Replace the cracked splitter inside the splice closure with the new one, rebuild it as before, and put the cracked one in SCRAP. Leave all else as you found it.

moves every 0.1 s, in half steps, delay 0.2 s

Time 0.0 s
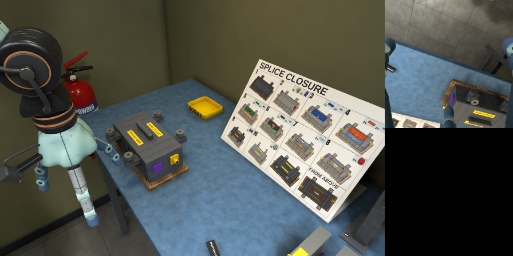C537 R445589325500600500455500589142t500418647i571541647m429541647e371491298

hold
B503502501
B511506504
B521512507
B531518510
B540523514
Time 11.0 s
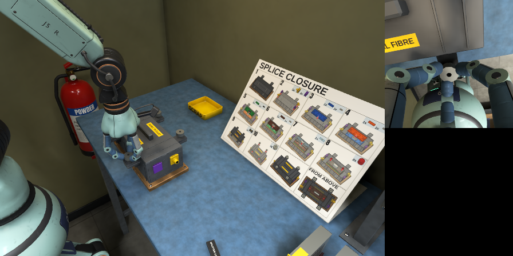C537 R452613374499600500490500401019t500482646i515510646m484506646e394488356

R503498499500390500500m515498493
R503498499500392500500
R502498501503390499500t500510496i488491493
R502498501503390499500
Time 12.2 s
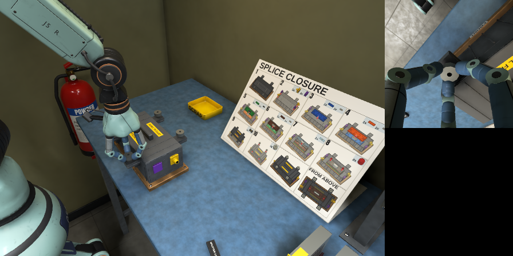C537 R452613374500600500566501575019t500483646i516509646m485508646e394488356

R499498502500388500500
R498498499500388500500
R498498499500390500500
R498498499500390500500
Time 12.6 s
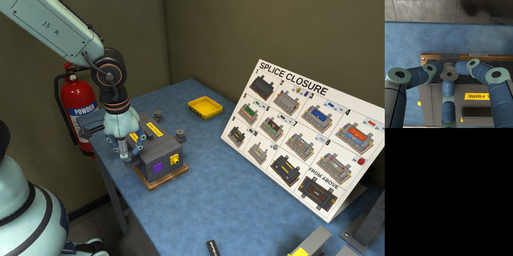C537 R452613374500600500478500597019t500483646i517509646m486508646e394488356

R498498499500390500500
R498498499500390500500
R498498499500388500500
R499498497500396500500
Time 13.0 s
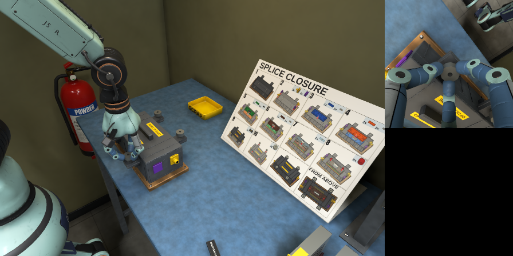C537 R452613374500600500413500549019t500483646i517509646m486509646e394488356

R499498497500436500500
R499498497500478500500i486490492m515498493
hold
hold
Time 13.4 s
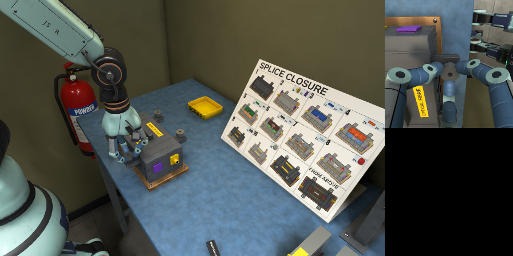C537 R452613374500600500400500491019t500483646i517509646m486509646e394488356

Rt500506497i489493495m511497495
R500496496500510500500t500502499i496497498m504499498
R500496496500548500500t500499500i501500500m499501500
R499498497500588500500t500497500i503501500m498502500
R498498499500608500500t500497500i503502500m497501500
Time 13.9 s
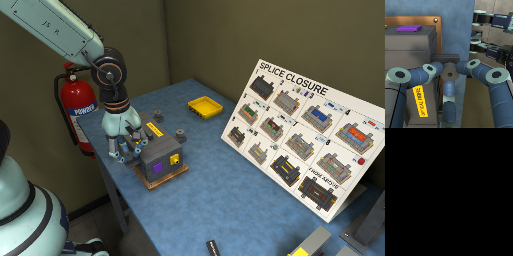C537 R452613374500600500400500493020t500482646i517509647m485509647e394488356

R500500500500612500500
R500500500500610500500i500501500
R500500500499610502500t500499500m498500500
R500500500499612502500t500499500
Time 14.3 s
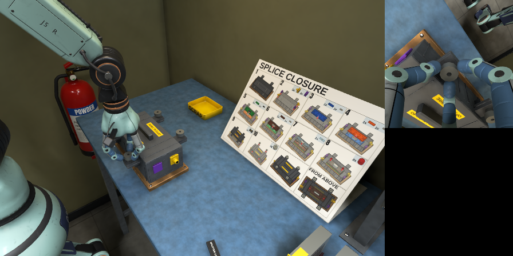C537 R452612374500600500415500553027t500479646i520510647m482511647e394488355

R500500500500612500500t500499500
R500500500498610499500t500499500i500501500
R500500500499608502500
R500500500500610500500
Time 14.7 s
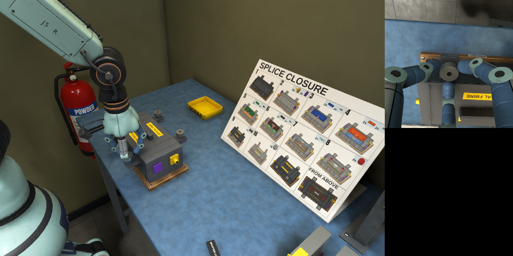C537 R452613374500600500495500600029t500478646i519511647m480511647e394488355

R500500500500610500500
R500500500500610500500
R500500500500610500500
R500500500500610500500
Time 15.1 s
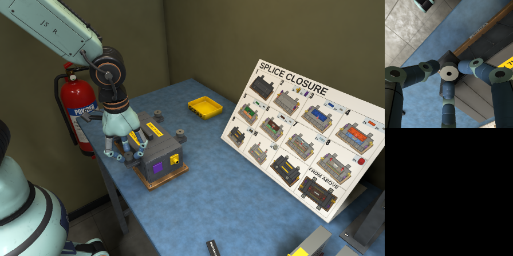C537 R452613374500600500570500571030t500477646i519512647m480511647e394488355

R500500500500610500500
R500500500499610502500
R500500500499612502500
R500500500500610500500
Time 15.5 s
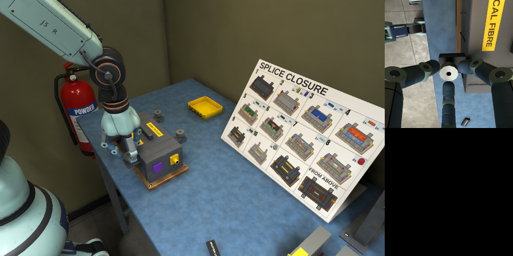C537 R452613374500600500600500496030t500477646i519512647m480511647e393488355

R500500500500610500500
R500500500500610500500
R500500500498612499500
R500500500498610499500
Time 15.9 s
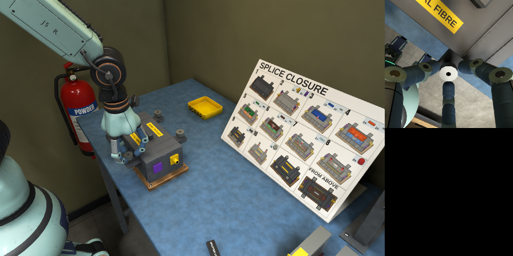C537 R452613374500600500563500423030t500477646i519512647m480511647e394488355

R500500500500610500500
R500500500500610500500
R500500500500610500500
R500500500500610500500
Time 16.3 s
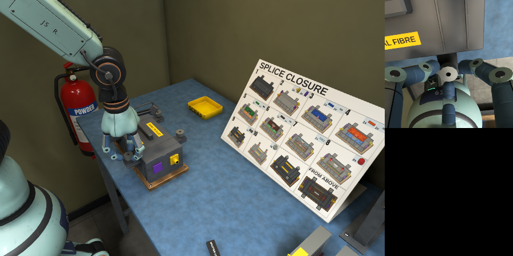C537 R452613374500600500495500400030t500477646i519512647m480511647e394488355

R500500500499602502500
R500500500499562502500
R500500500500520500500
hold
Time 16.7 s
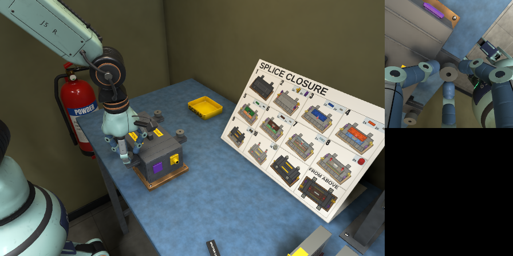C537 R452613374500600500417500445030t500477646i519512647m480511647e394488355

hold
R500502500t500504500i496497500m505497500
R500504500
Rt500504500i496497500m505497499
